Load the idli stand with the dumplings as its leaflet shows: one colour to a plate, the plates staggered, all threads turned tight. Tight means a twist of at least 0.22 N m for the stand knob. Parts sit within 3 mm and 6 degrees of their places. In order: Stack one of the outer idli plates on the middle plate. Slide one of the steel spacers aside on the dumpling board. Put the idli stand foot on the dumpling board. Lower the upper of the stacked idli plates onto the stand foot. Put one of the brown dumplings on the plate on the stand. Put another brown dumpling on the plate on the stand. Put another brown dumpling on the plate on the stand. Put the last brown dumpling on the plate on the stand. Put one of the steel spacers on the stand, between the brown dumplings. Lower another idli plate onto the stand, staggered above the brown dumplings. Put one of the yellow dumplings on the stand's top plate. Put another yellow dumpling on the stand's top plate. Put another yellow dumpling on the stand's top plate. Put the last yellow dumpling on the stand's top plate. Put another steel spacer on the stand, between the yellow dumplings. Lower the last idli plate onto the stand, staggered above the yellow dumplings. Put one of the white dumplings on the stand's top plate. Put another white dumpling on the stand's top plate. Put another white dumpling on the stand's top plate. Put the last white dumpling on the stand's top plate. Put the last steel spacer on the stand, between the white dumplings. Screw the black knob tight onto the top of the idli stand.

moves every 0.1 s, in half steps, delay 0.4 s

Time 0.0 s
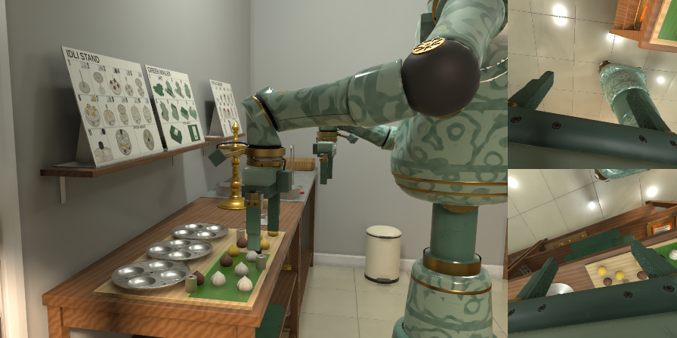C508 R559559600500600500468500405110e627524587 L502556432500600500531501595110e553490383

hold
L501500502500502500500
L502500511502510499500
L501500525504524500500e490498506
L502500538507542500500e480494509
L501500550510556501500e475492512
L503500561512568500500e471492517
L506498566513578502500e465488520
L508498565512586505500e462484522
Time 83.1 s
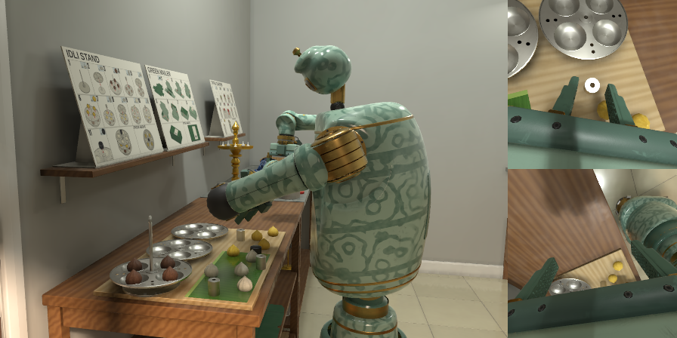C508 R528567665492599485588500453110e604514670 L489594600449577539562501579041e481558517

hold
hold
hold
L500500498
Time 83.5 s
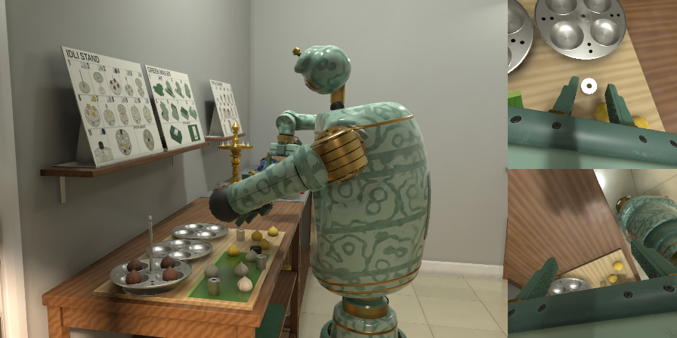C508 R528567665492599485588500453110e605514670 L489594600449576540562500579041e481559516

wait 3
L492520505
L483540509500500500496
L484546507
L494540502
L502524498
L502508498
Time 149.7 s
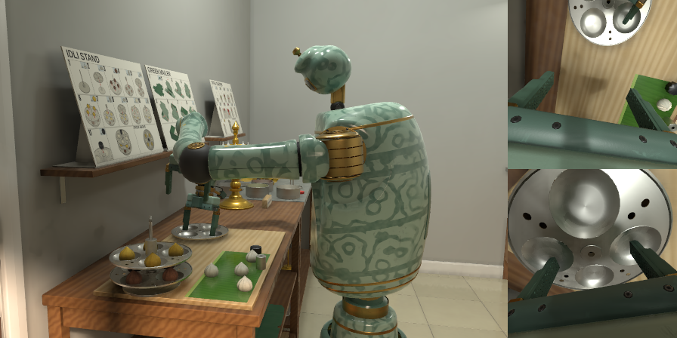C508 R452608614487597478587500450107e523546660 L447567575489597520597515479110e466531496

R500444500
R500462500
hold
hold
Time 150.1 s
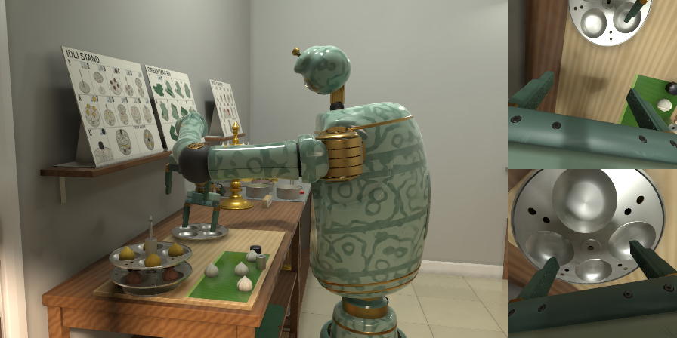C508 R452602613487597478587500451107e522543661 L447567575489597520597515479110e466531496

hold
R511482515504494502500 L505516512
R520468537506488504500 L508536528e510532525
R532472566508482505500 L511556543
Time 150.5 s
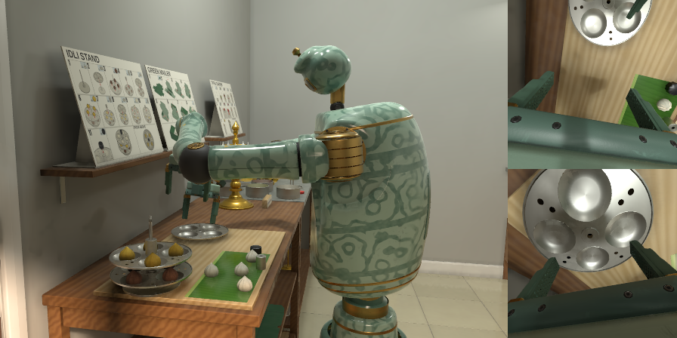C508 R452597614487597478587500451107e522541661 L447567575489597520597515479110e466531496

R542488586510478507500 L511566551
R546506591513474509500 L513572553
R543524583513472509503 L513574551
R528544554511478509500 L511578541
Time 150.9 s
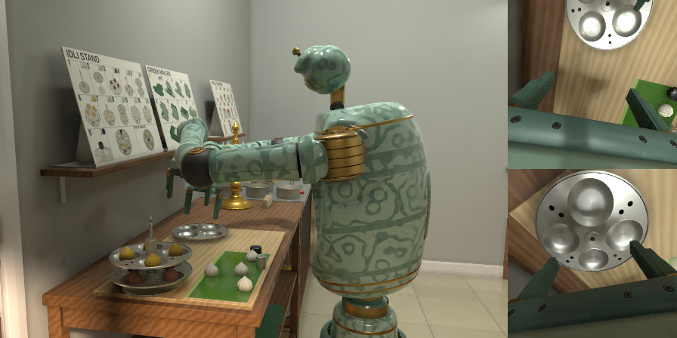C508 R455593619487597480590503456107e525538664 L448572579490598520597514479110e467534498

R512552525508486505500 L508580532
R502536506504494502500 L503570518
L502554506
L502530500
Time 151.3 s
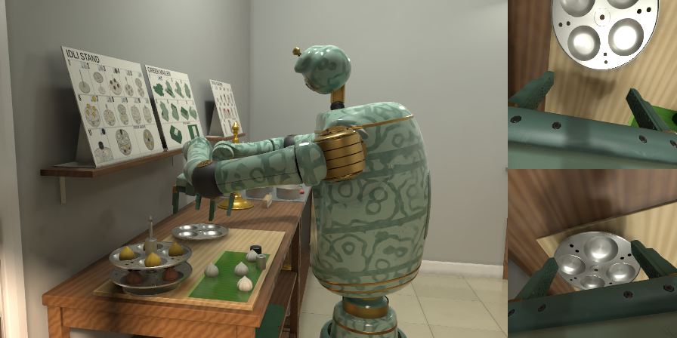C508 R464597637483597485596513476110e540536672 L450590590490598519597514479110e473544510

L502510500
hold
R500500500
R498502500 L498500498
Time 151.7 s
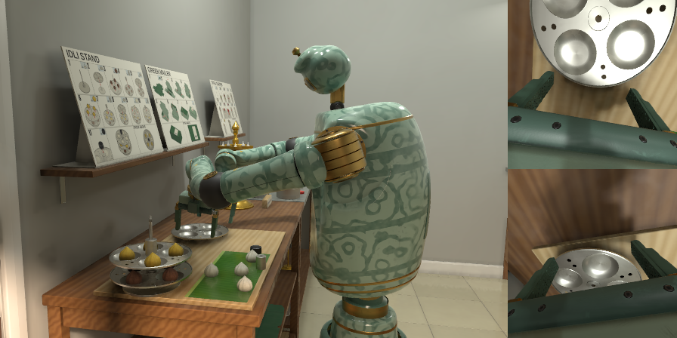C508 R464602638482597487597515479110e540538672 L451602593489598519597514479110e476550513

R484508503500500496500 L488504497500502494500
R470514504497498490500 L476512496499502488500
R472520504497500488500 L478518495497500486500
R482522503497500488500 L490520499497500488500
R494522502497500486500 L498518500497500488500
